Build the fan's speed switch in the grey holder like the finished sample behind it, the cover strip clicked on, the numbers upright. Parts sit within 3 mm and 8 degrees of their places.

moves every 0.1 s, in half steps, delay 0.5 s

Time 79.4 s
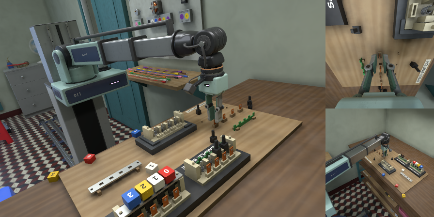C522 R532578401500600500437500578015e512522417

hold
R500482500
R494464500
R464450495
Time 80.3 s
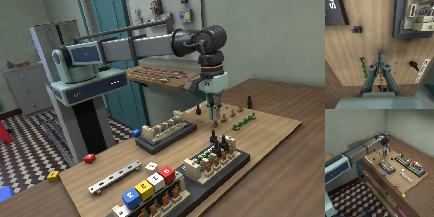C522 R531575401500600500437500578001e511518417

R428502491
R462512495
R490514498
hold
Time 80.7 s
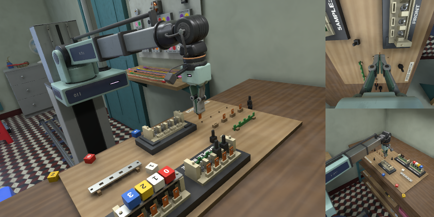C522 R517568399500600500437500578001e499513416

hold
hold
hold
R500504500
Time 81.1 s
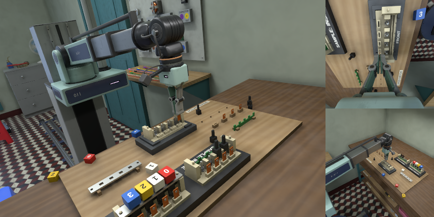C522 R503567398500600500437500578001e486512416

R500508500
R500512500
R500512500
R500512500
R500514500
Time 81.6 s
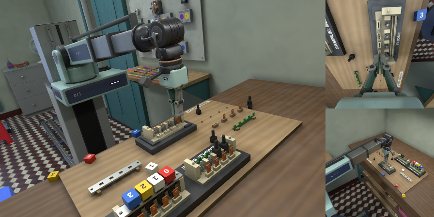C522 R503568397500600500437500578001e486513415

R500516500
R500518500
R500518500
R500520500
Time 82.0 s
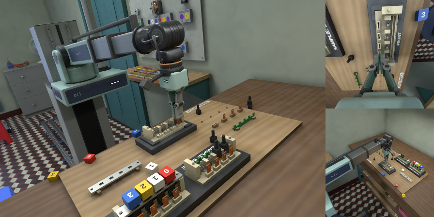C522 R503570397500600500437500578001e486515415

R500518500
hold
hold
R500510500
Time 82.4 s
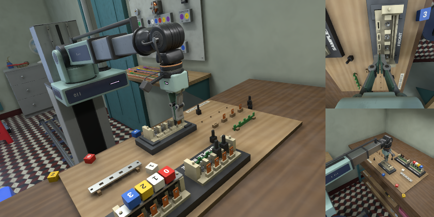C522 R503571397500600500437500578001e486516415

R500504500500500500510
R500502500500500500504
R500498500
R500478500
R506458502500500500503
R540456511
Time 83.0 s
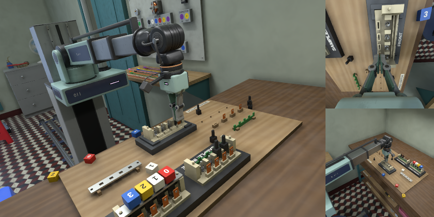C522 R503571397500600500437500578001e486516416

R580466524
R613488532
R627504537
R631514539
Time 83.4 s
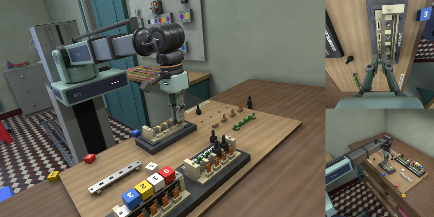C522 R503570397500600500437500578010e486514416

R629522539
R607534534
R578540524
R544532513
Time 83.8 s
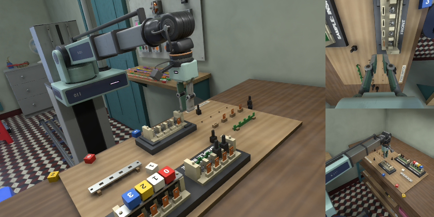C522 R514565400500600500437500578016e495510418

R520518506
hold
hold
hold
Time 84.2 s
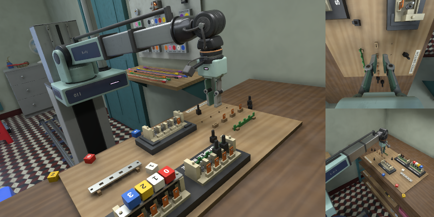C522 R535568407500600499437500578016e515513422

R500512500
R500524500
R500534500
R500532500
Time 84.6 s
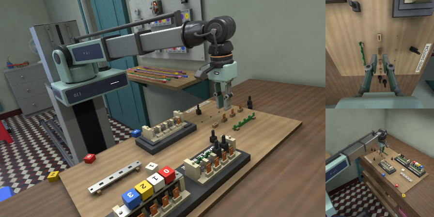C522 R541572408500600500437500578016e520517423

R500522500
R500512500
hold
R500502500500500500484
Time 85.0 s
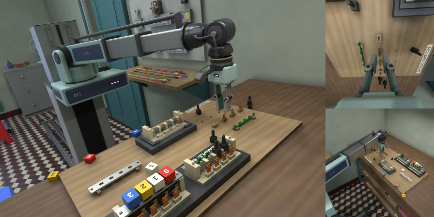C522 R541575408500600500437500578016e520519423

hold
hold
hold
hold
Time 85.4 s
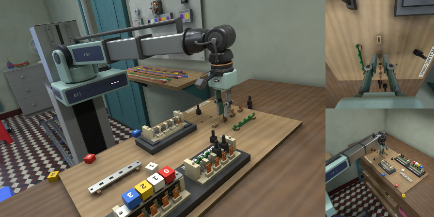C522 R541578408500600500437500578016e520522423

hold
hold
hold
R500482500
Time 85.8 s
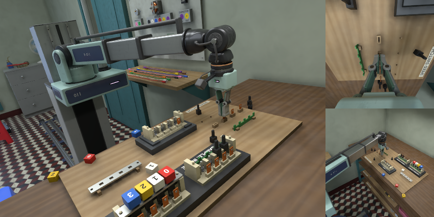C522 R541578408500600500437500578001e520522423

R496464498
R472448489
R442444479
R415448468
R397456464
R391464462
R387468460
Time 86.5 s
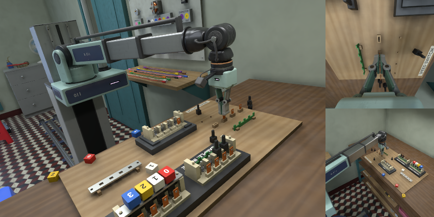C522 R541576408500600500437500578001e520520423

R387470460
R389476460
R399494464
R415516470
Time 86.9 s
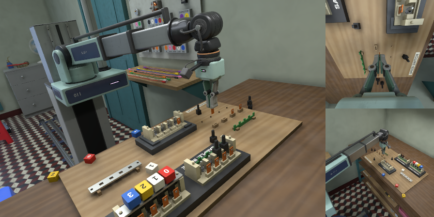C522 R529567404500600500437501578001e509512420

R446534481
R474540489
R492530496
hold
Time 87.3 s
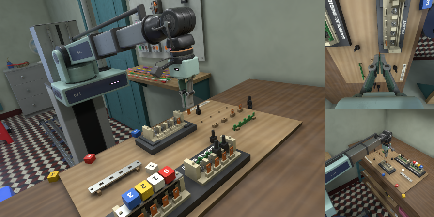C522 R507561396501600500437501578001e488507414

hold
hold
hold
R500502502
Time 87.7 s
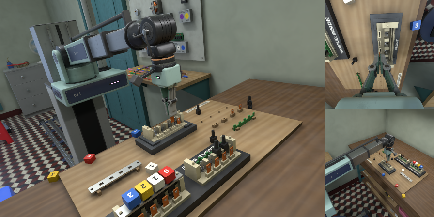C522 R498566393500600500437500578001e482512412

R500506502
R500510504502498500500
R500512502
R500512500
R500512500
R500514500
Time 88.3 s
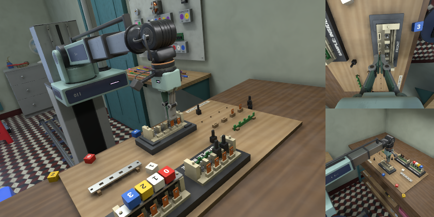C522 R498568393500600500437500578001e482513412

R500516500
R500518500
R500520500
R500520500
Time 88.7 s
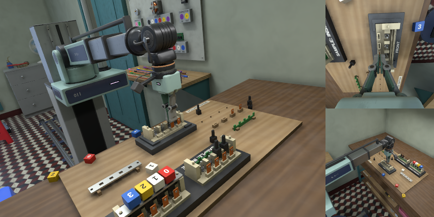C522 R498570393500600500437500577001e482515412

hold
hold
R500510500
R500504500500500502510
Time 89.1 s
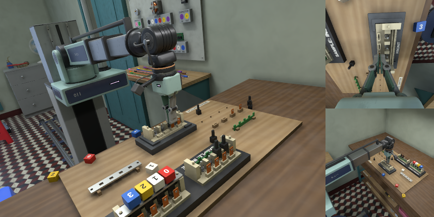C522 R498571393500600500437500577001e482516412

R500502500500500502504
R498500500
R498490500
R504476502500500500506
R530460513
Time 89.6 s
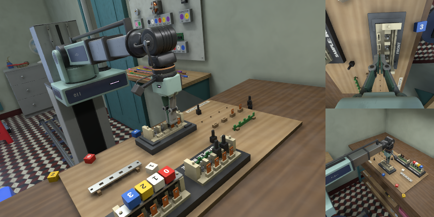C522 R498571394500600500437500577001e482516412

R561454525
R591466538
R609484546
R617500550
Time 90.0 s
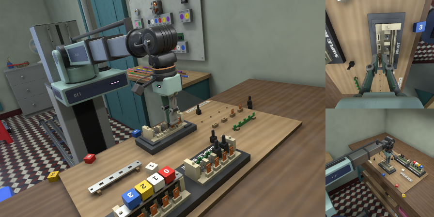C522 R498570394499600500437500577010e482515412

R621504552
R621508552500502498500
R621508552
R619512552
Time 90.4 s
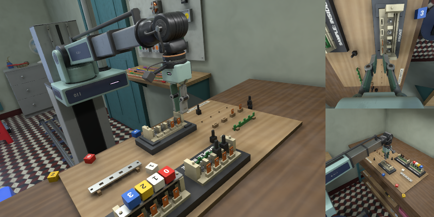C522 R508564398499600500437500577016e489510415

R615518550
R591532540
R563542527
R534536515
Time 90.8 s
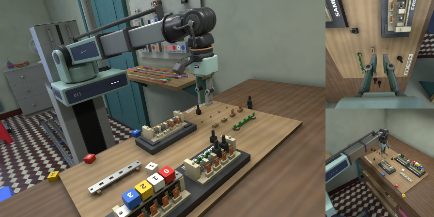C522 R531565408500600500437500578016e512510423

hold
hold
hold
hold
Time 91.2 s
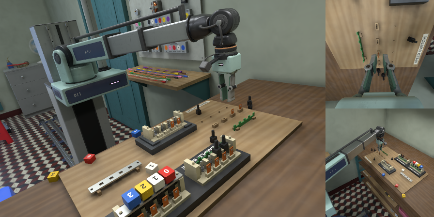C522 R548569415500600500437500578016e527514429

R500512500
R502524500
R502534500
R502532500
R500522500
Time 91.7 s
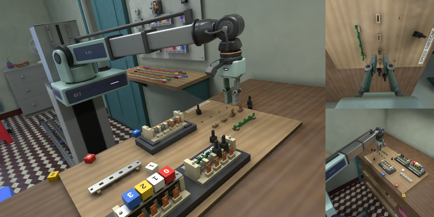C522 R550572416500600500437500578016e529516429

R500512500
hold
R500502500500500500484
R500500500
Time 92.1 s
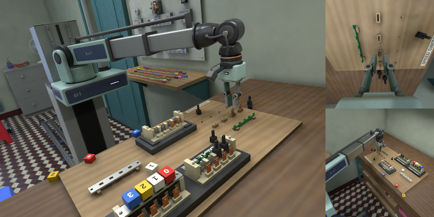C522 R550576416500600500437500578016e529520429

hold
hold
hold
hold
